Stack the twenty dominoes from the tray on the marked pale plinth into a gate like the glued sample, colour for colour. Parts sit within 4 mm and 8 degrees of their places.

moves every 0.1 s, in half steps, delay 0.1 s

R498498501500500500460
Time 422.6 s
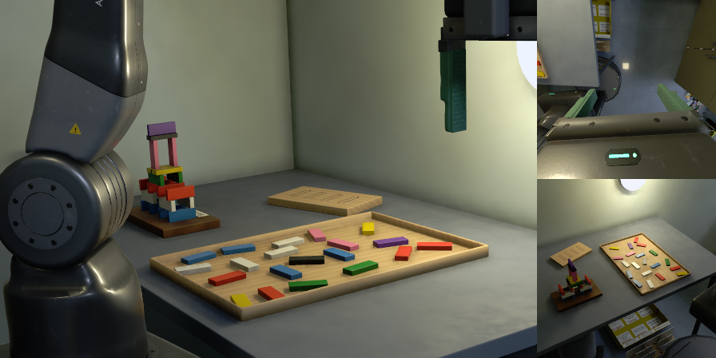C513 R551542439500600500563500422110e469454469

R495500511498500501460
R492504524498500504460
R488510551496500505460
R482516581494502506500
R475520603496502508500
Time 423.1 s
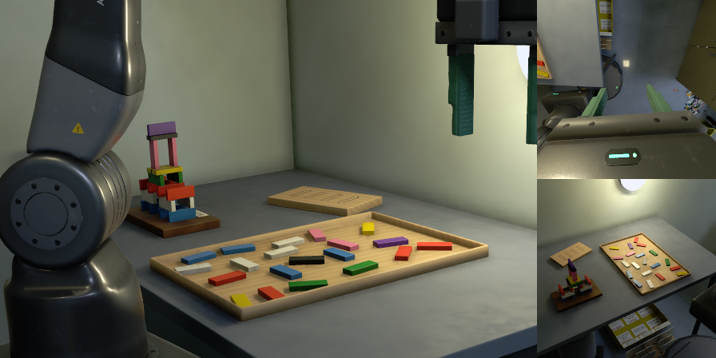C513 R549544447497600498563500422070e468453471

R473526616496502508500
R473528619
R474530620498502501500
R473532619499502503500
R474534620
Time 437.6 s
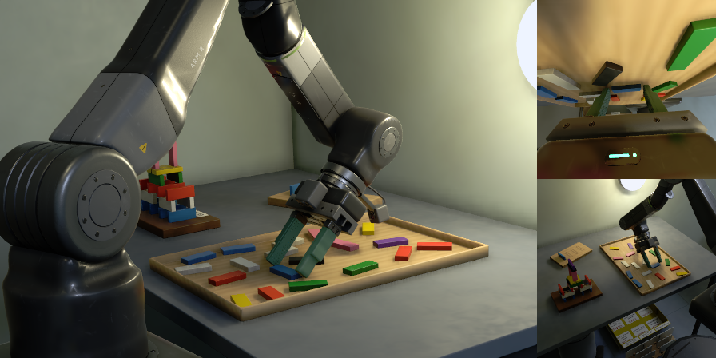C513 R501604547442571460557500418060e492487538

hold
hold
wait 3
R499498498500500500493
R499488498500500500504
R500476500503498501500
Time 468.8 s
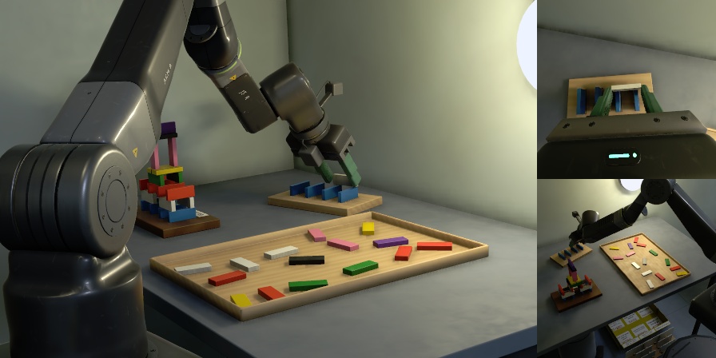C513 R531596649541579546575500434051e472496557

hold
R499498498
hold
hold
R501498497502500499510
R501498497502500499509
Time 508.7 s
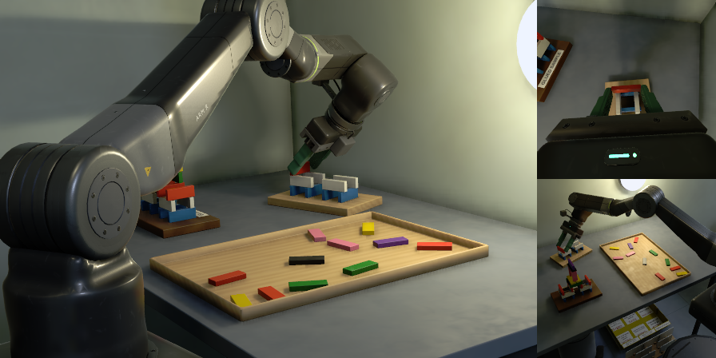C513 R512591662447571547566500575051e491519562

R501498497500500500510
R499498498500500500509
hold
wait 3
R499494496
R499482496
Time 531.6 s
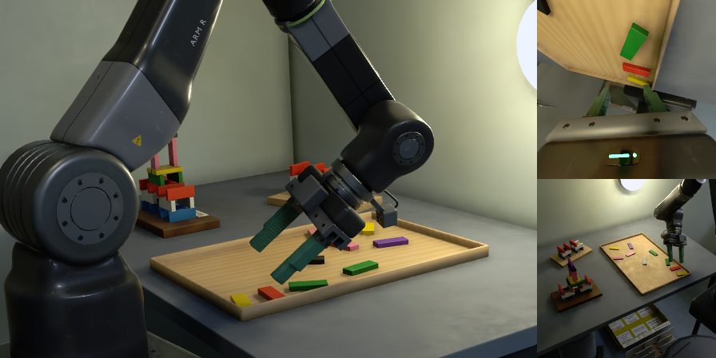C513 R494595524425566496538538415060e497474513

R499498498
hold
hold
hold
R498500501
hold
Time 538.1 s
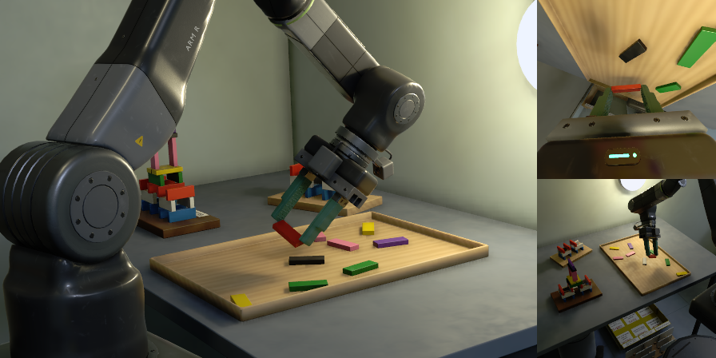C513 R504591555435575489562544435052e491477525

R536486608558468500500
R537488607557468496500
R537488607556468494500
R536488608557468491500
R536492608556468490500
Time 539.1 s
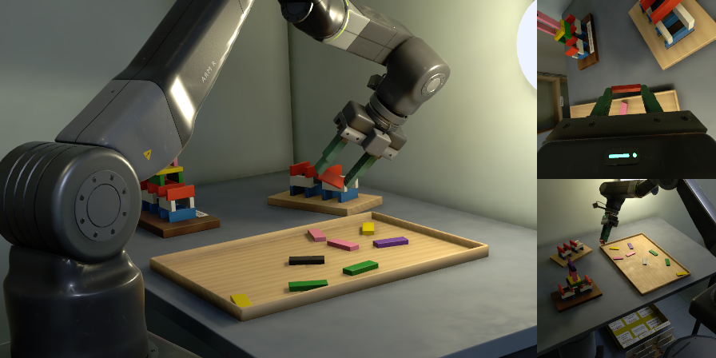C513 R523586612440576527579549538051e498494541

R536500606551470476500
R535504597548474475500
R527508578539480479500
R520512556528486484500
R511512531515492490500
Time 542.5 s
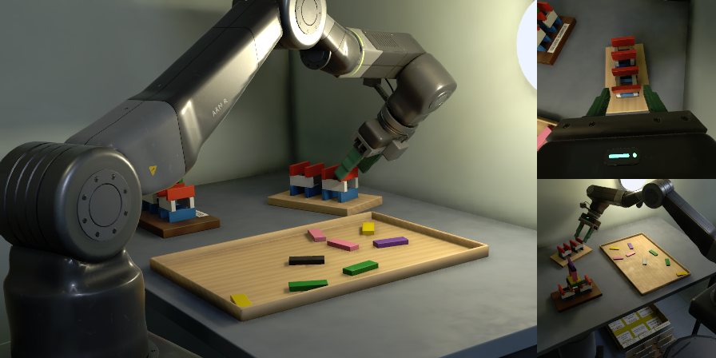C513 R533590643447570547566500575060e503515552

R497466459487502487500
R494474432477504477500
R491488407468504466500
R493498392462504460500
R493502387458506458500
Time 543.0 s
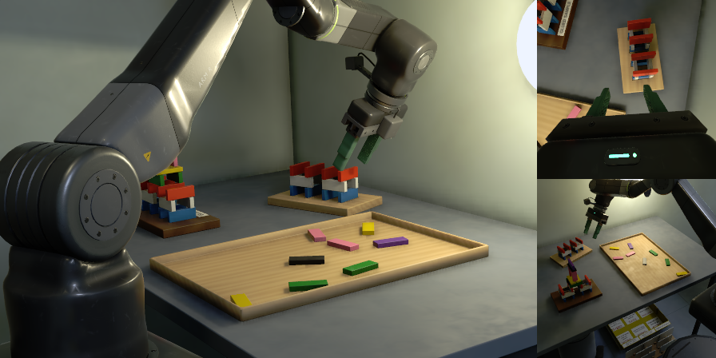C513 R533584630461585536568500573060e495498546

R492506386458506458500
R492508386458506458500
R493508385457506461500
R494510386456506462500
R493512387455506460500
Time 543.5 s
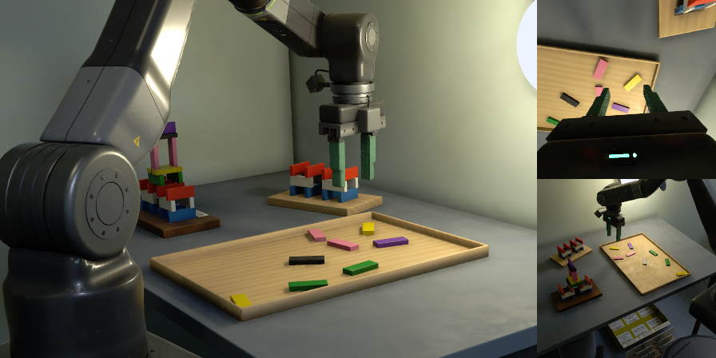C513 R531586596502600498573500569060e480480538

R492514386455506460500
R492516386456506462500
R492520386456508462500
R493524387457508464500
R493526395458506465500
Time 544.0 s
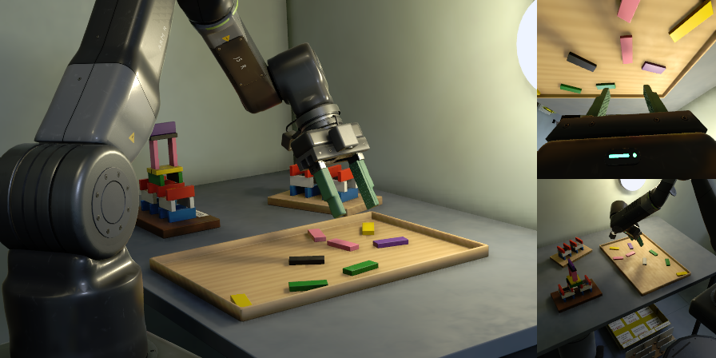C513 R529591566534584458577500564060e472476537

R494530411462504472500
R494532432472504480500
R496528454482502488500
R497518478
R497510492499502498500
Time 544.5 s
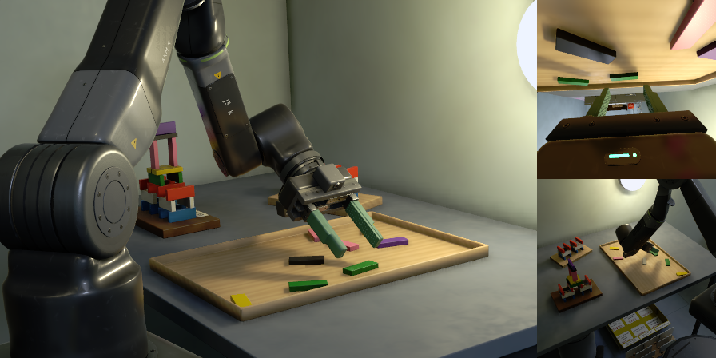C513 R528599547548562438579501561060e473484546

hold
R502500499500500500500
hold
hold
R499498498
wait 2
R499508498
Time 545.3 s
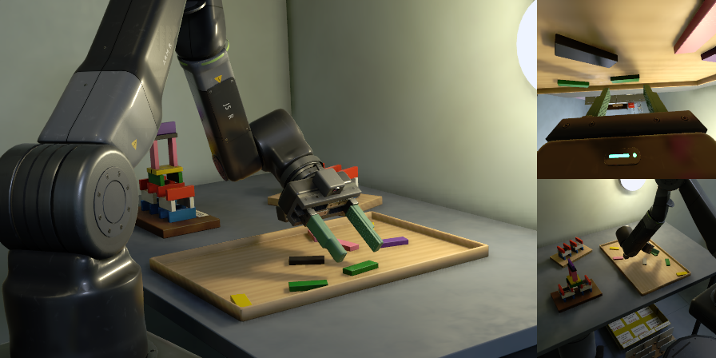C513 R528600547548561437579500561060e473485547

R499516498
R499516498
R498512497
R498508497
R499504498
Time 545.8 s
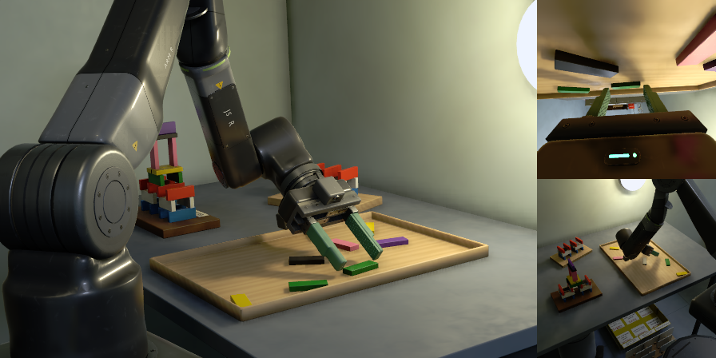C513 R528603547548561437579500561060e474487549

hold
R501500497
hold
hold
R499498498500500500486
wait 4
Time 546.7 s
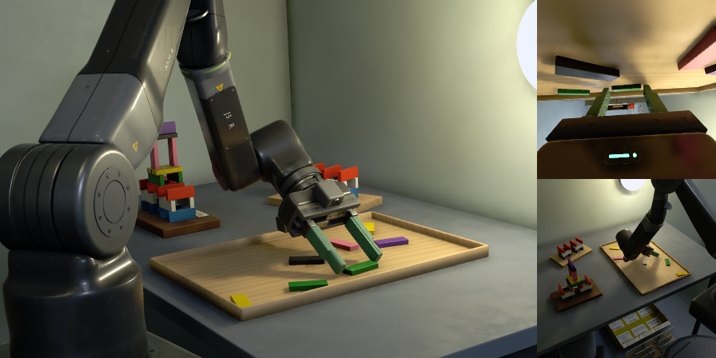C513 R528604547548561437579500561060e474488549

hold
hold
R501488497502500499493
R500474500502500499504
R498462516509502496500
R498456537519506492500
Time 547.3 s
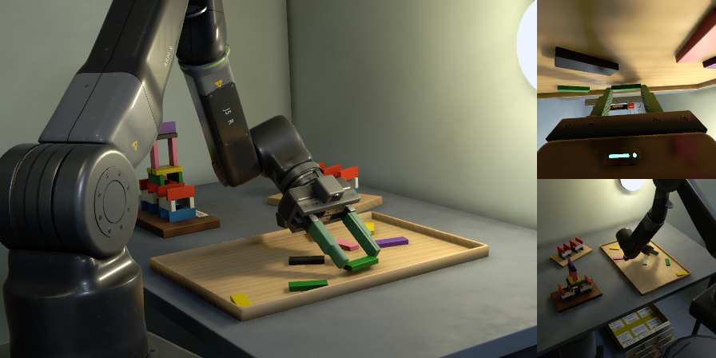C513 R528601547548562438579500561051e473486547

R499456570535510484500
R498460602551516479500
R497464619559520477500
R498468624562522481500
R497474626564524484500
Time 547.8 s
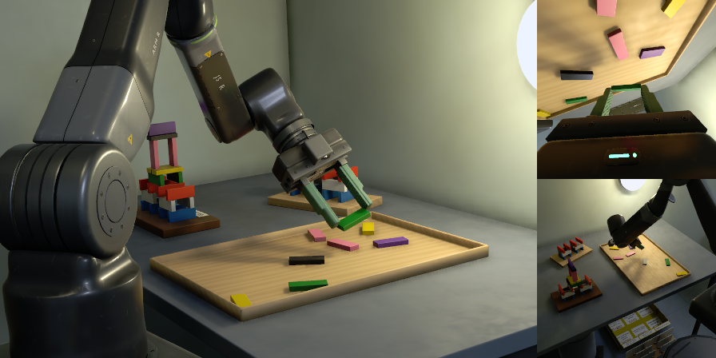C513 R527591566551572454583472548051e467479542

R497476626566524488500
R497480626567526492500
R497480626565528497500
R497484626566528502500
R496486628567528506500
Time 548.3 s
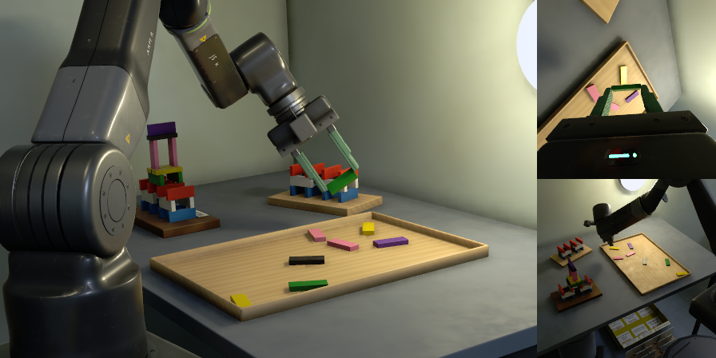C513 R526584605553585493584447495051e464479544

R496488628564528510500
R497490626564528513500
R497496622562528517500
R497498615556526520500
R499504592547520520500
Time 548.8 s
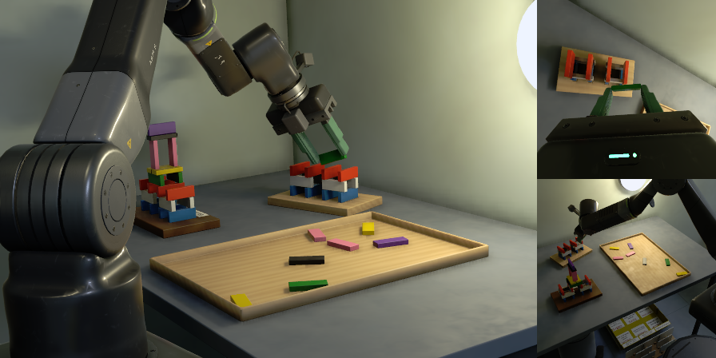C513 R525582637548584526581470450051e464486551

R498510566534512516500
R499512534518506510500
R501512512507502503500
hold
hold
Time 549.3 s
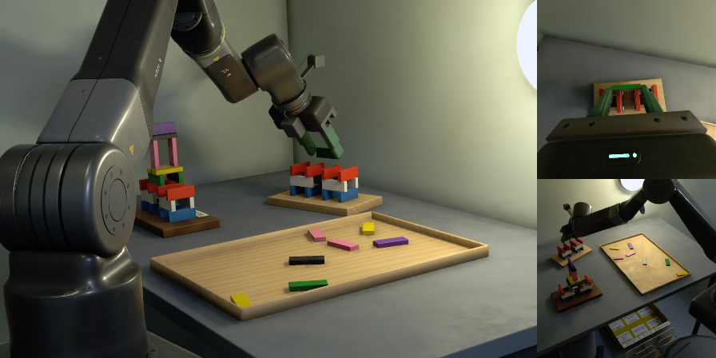C513 R524584656541579546575500434051e466493556

hold
hold
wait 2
R499504496501500502500
R498508494
R499508496
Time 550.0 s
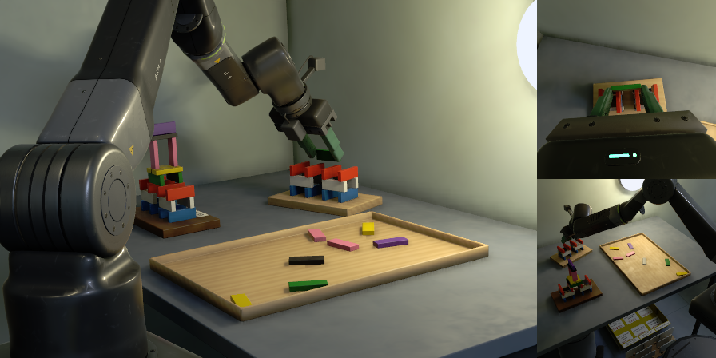C513 R524585656541579546575500434051e466494556

R499506498
R499504498
hold
hold
hold
R499500496500500500510
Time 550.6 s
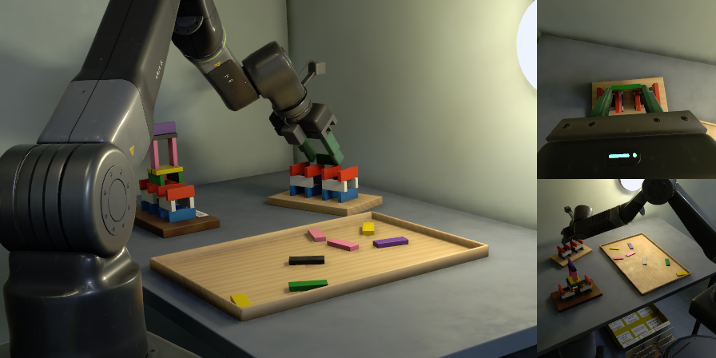C513 R524587656541579546575500434051e466494557

R499500496500500500509
hold
hold
R499488498
R499472498
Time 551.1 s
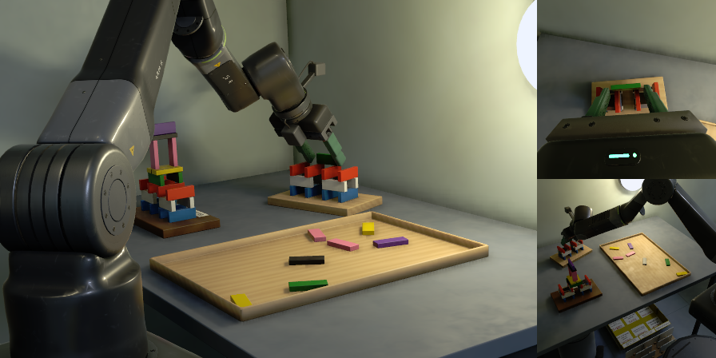C513 R524587656541579546575500434060e466494557

R498466487497498502500
R496470464491494508500
R493480435483490514500
R489488407474486519500
R484496388468482524500
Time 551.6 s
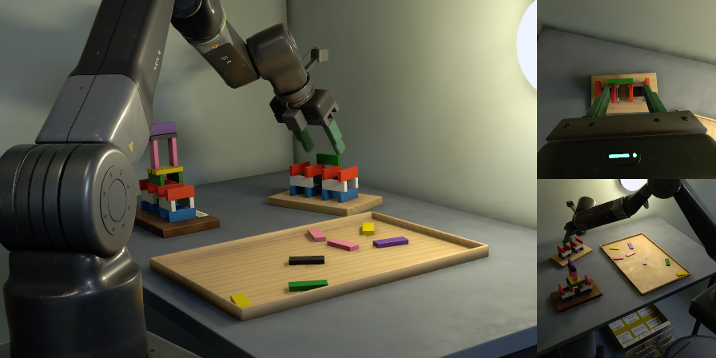C513 R523581649534584542578500437060e466488551

R482500382464480526500
R483504380463478524500
R483508380462478523500
R483508377461480521500
R483508377460480519500
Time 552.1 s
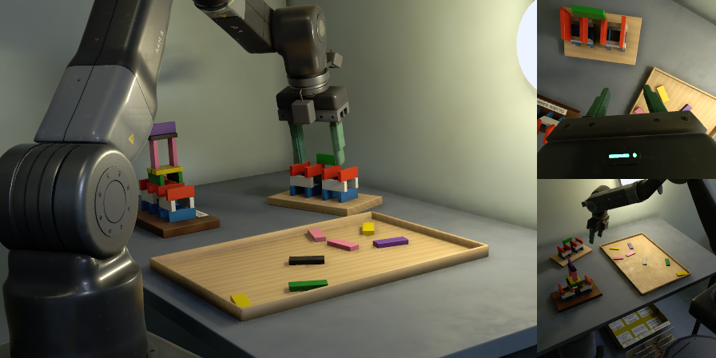C513 R519581617509598517588500453060e470478540

R483512377459480518500
R484512378458480516500
R484512378457480514500
R484514378456480513500
R484516378457480511500
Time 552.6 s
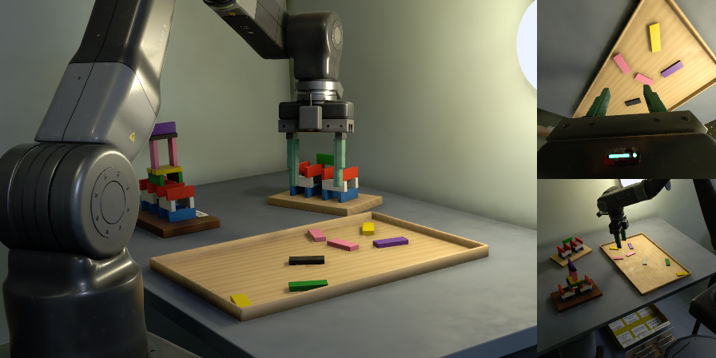C513 R515585585494598479596500471060e472475536

R486518377456480510500
R486520377457478507500
R487524379456478505500
R488526383456480503500
R488530391460482500500
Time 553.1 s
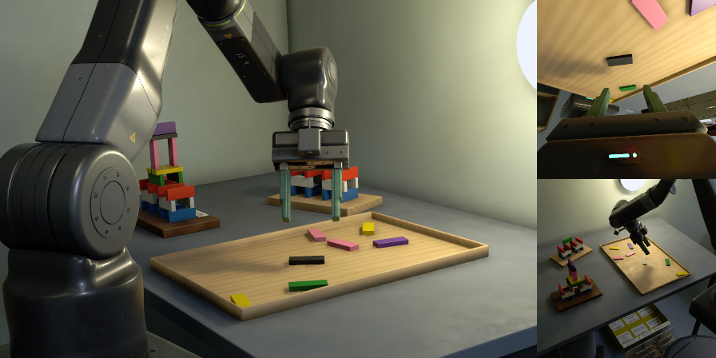C513 R511589556493584445599500489060e473476537

R489532407467484500500
R491532432476488499500
R494528458484492498500
R497518481493496500500
R498510494
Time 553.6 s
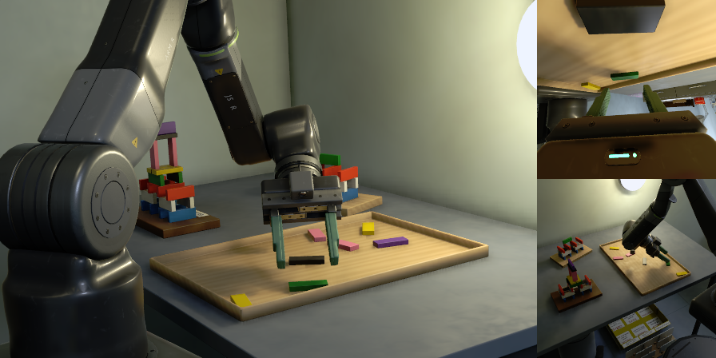C513 R509599531503562422600499503060e475483543

hold
hold
hold
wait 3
R501506497
R501514497
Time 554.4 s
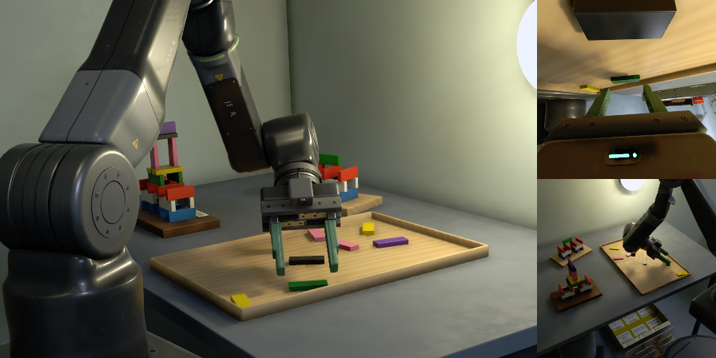C513 R509600531503562421600500504060e475484544

R500516500
R499514498
R499508498
R499504498
hold
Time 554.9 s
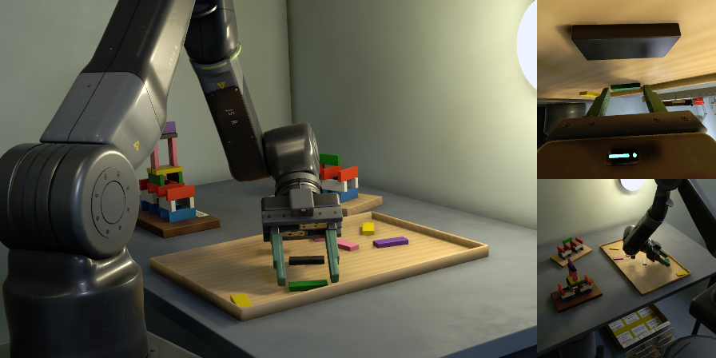C513 R509604531503561421600500504060e477486546

hold
hold
R501500497500500500486
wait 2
R499498498
hold
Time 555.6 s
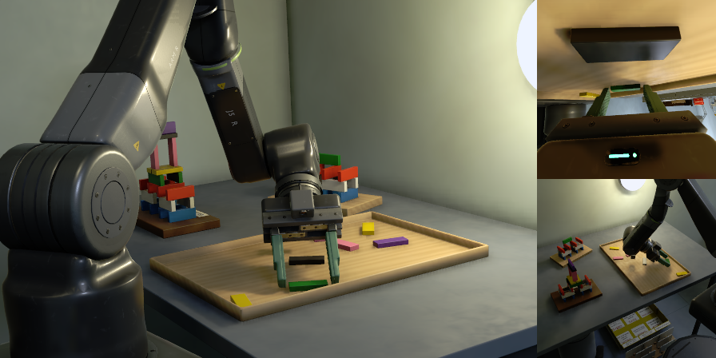C513 R509604531503561421600500504056e477487547

hold
R499492498
R501482497500500500493
R500470507503500498504
R501460523510502493500
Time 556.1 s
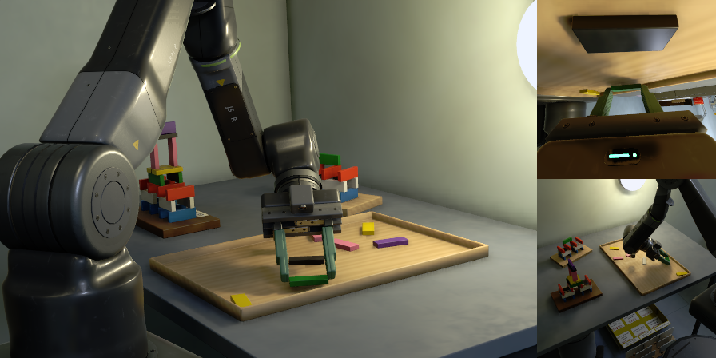C513 R509602531503562421600500504051e476485546

R505458552517502486500
R510460584528504477500
R508464607537508473500
R510468616542508472500
R512474619544510473500
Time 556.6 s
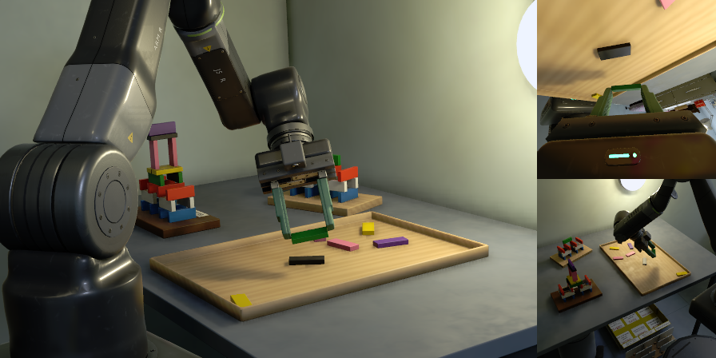C513 R510592549512576435599484498051e469477539

R510478620546512475500
R510480620547512476500
R513482621548512478500
R513484621549514480500
R511484622550514481500
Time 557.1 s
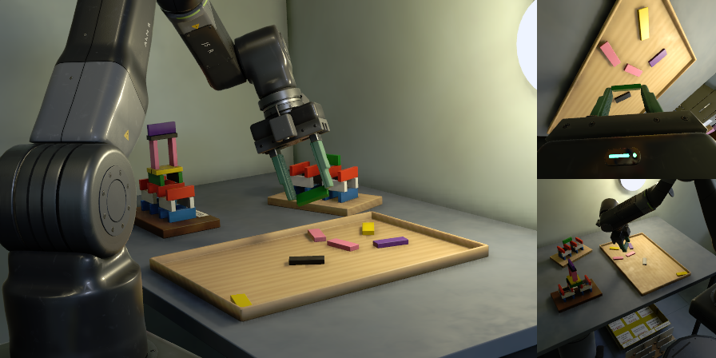C513 R513585586527592473590466474051e463474538

R511486622552514485500
R511488622552514487500
R512490624551514490500
R512492624553512494500
R512496619553512496500
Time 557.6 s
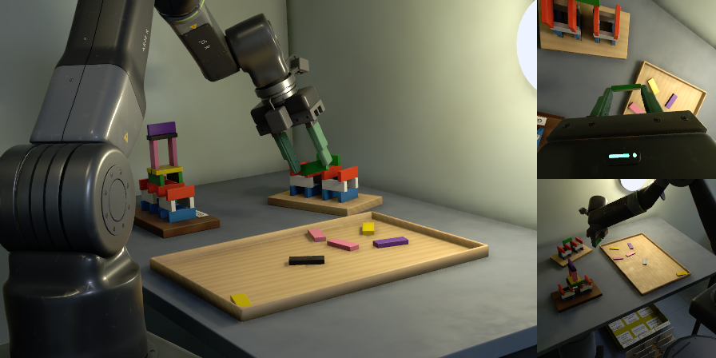C513 R516582621537592513581475447051e461477542

R511496615551512497500
R508502600545510499500
R507510577536506500500
R505512547523502499500
R503512519512500499500
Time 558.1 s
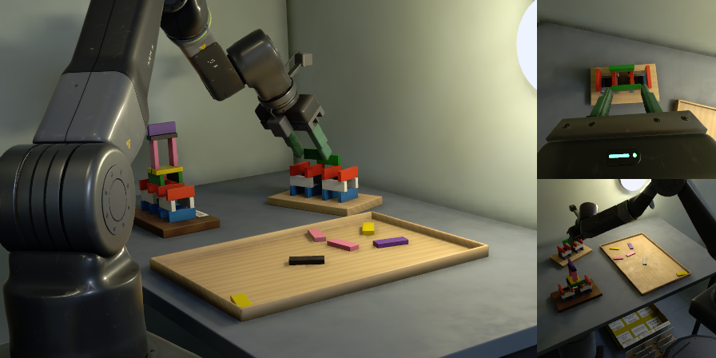C513 R518582646540581543575497434051e463486550

R499508503
R501506497
hold
hold
hold
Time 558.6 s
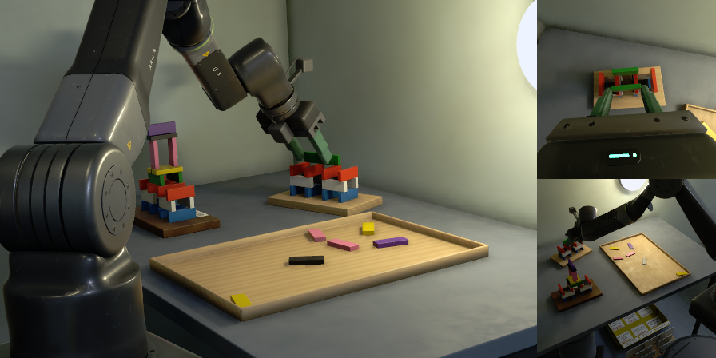C513 R518585649540579547575500434051e464488552

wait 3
R499502496500502500500
R499506496
R498508497
R499506498
R499502498
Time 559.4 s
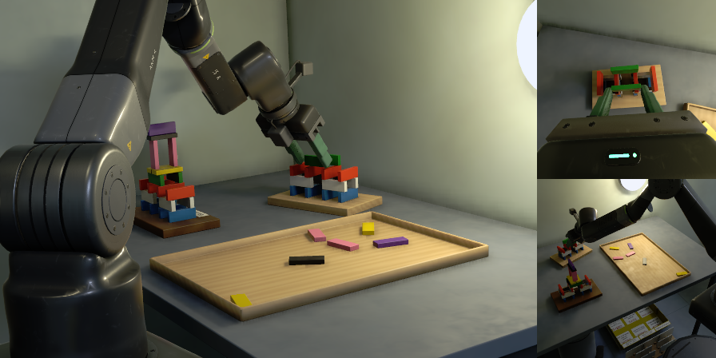C513 R518586649541579546575500434051e464488553

R501500497
hold
hold
hold
R499498498500500500510
R499498498500500500509
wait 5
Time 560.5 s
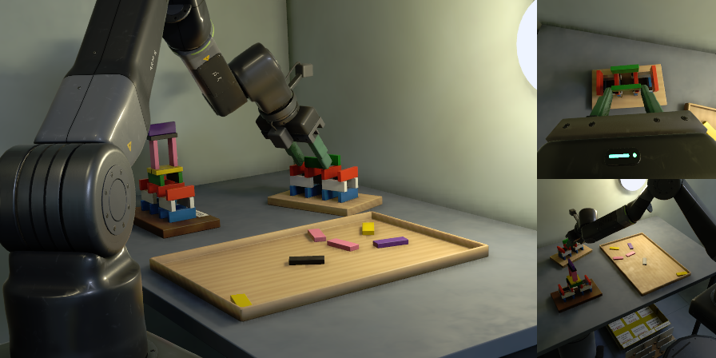C513 R518587649541579546575500434051e464489553

hold
R499488496
R499472496
R504462485500496500500
R511466466497490502500
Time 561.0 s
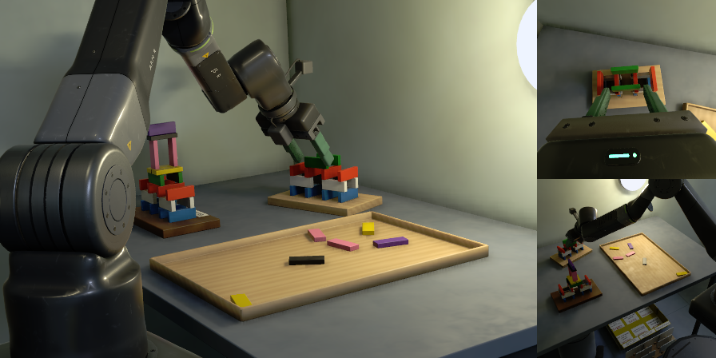C513 R518584649541579546575500434060e463487552

R522480442494482506500
R527496422493474507500
R531510410490468507500
R532518407489468505500
R532524407489468505500
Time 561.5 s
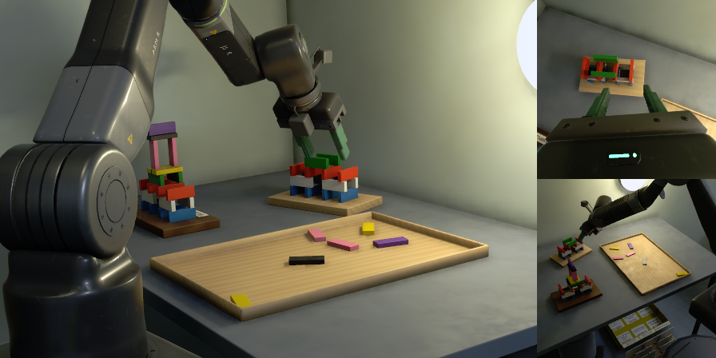C513 R523581635530582548585500447060e468478541

R533530404489466505500
R533538404488466503500
R531548405488466503500
R526554420488472503500
R519552445491480501500
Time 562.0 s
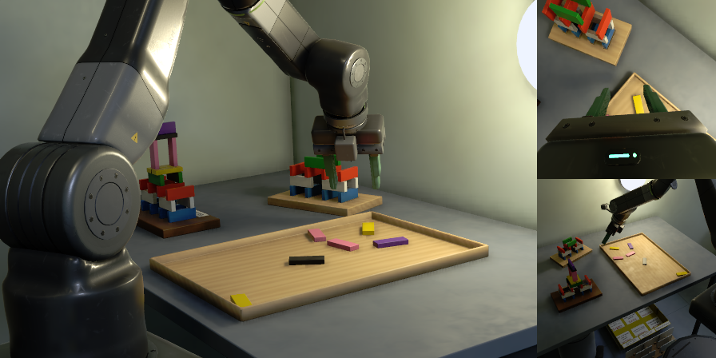C513 R533591607510589545598500479060e480475532

R509542470496488501500
R503524486
R501510494
R499502498
hold
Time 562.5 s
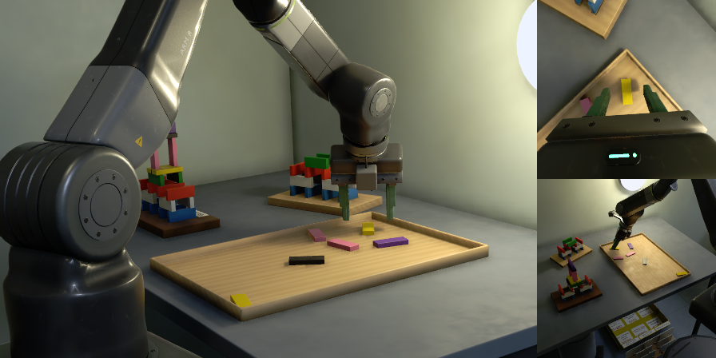C513 R536601599505590542599500488060e486479533

hold
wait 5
R499506498500498500467
R499514498
R499516498
R499512498
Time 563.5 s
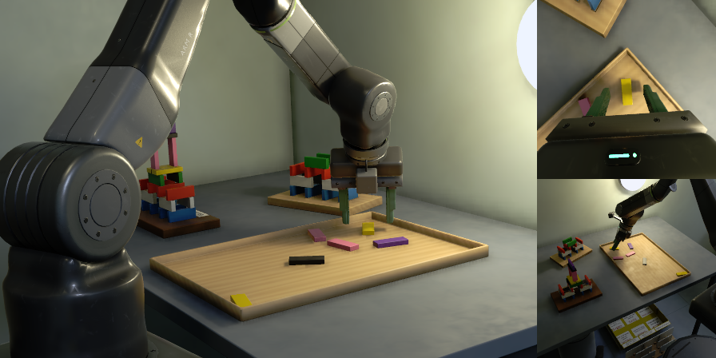C513 R536602600504591542599500489060e486480534

R499508498
R499504498
hold
hold
R501498497499498498487
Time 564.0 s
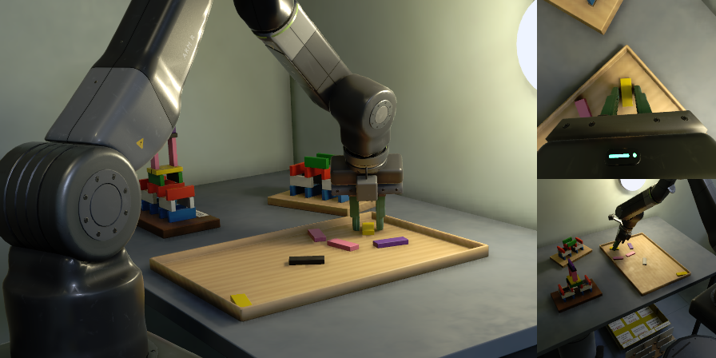C513 R536605600504591542599500489027e487481535

hold
R499498498500500500500
hold
hold
R499488498500500500494
R500474500
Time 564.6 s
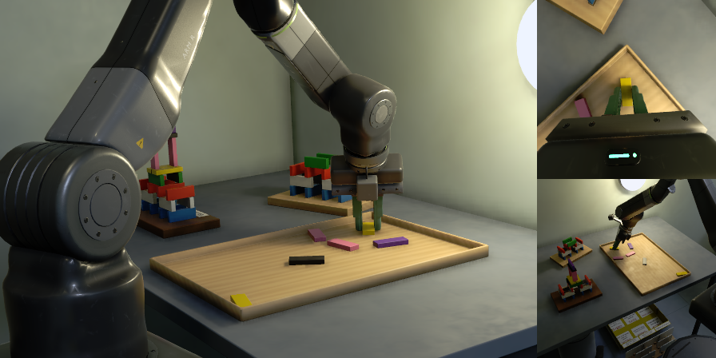C513 R536605599505591542599500490019e487481535

R497458507500504500500
R494448521500508500500
R489438548500516500500
R484434573500524500500
R479440591500530500500
